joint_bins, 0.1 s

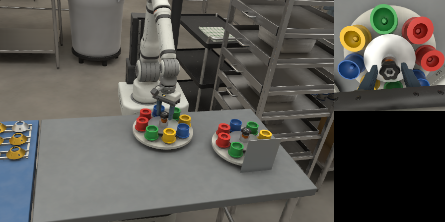R joints -3 1 133 0 45 -132, 396 20 104, 0 0 -100, -70 -71 0, 50. Torso joints 470. Base. Camera 1642 -316 912, -82 23 -52, 21 97 10

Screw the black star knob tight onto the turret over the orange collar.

128 128 128 128 128 128 115 128 128 128 128
